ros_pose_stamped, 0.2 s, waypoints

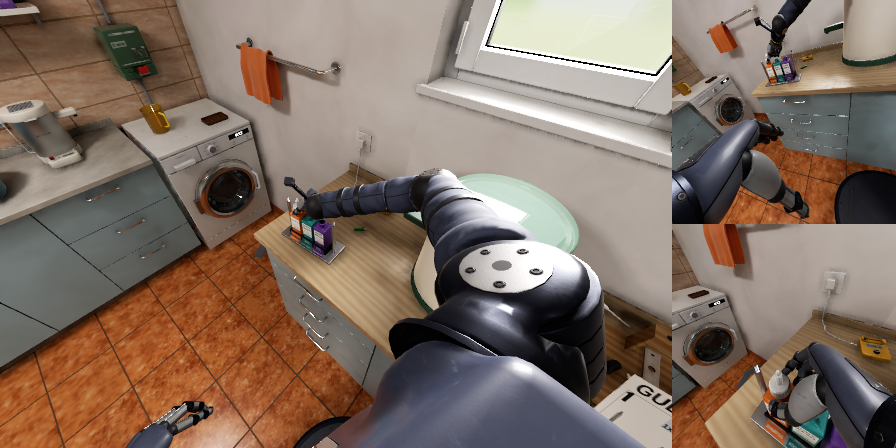R 674 -420 152, 58 24 -78, 39 -92 0, 25, tips 15 19 124, 15 74 125, 6 44 72, -10 40 64, -22 40 57. L 302 121 147, -18 -29 -94, -66 74 -10, 96, tips 15 12 123, 21 -106 124, 4 -106 125, -13 -107 122, -28 -104 102. Base. Head -44 47. Camera 108 -55 776, 49 -47 -73, -69 -72 0
right_pose: {position: {x: 0.6737, y: -0.4197, z: 0.1519}, orientation: {x: -0.925, y: -0.185, z: -0.325, w: 0.067}}
right_gripper: {position: 0.0247}
right_thumb: {thumb_x: 0.0151, thumb_y: 0.0194, thumb_z: 0.1243}
right_index: {index_x: 0.0149, index_y: 0.0742, index_z: 0.1251}
right_middle: {middle_x: 0.0064, middle_y: 0.0439, middle_z: 0.0720}
right_ring: {ring_x: -0.0099, ring_y: 0.0402, ring_z: 0.0635}
right_little: {little_x: -0.0220, little_y: 0.0400, little_z: 0.0568}
left_pose: {position: {x: 0.3024, y: 0.1209, z: 0.1465}, orientation: {x: 0.344, y: -0.923, z: 0.106, w: 0.135}}
left_gripper: {position: 0.0960}
left_thumb: {thumb_x: 0.0150, thumb_y: 0.0120, thumb_z: 0.1231}
left_index: {index_x: 0.0211, index_y: -0.1057, index_z: 0.1242}
left_middle: {middle_x: 0.0040, middle_y: -0.1062, middle_z: 0.1253}
left_ring: {ring_x: -0.0125, ring_y: -0.1069, ring_z: 0.1215}
left_little: {little_x: -0.0281, little_y: -0.1044, little_z: 0.1022}
base: {forward: 0.0000, left: 0.0000, turn_left: 0.000}
head: {pan: -0.766, tilt: 0.821}

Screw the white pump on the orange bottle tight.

right_pose: {position: {x: 0.6736, y: -0.4197, z: 0.1518}, orientation: {x: -0.925, y: -0.185, z: -0.325, w: 0.067}}
right_thumb: {thumb_x: 0.0153, thumb_y: 0.0195, thumb_z: 0.1243}
right_index: {index_x: 0.0154, index_y: 0.0740, index_z: 0.1251}
right_middle: {middle_x: 0.0064, middle_y: 0.0433, middle_z: 0.0732}
right_ring: {ring_x: -0.0100, ring_y: 0.0404, ring_z: 0.0653}
right_little: {little_x: -0.0218, little_y: 0.0395, little_z: 0.0586}
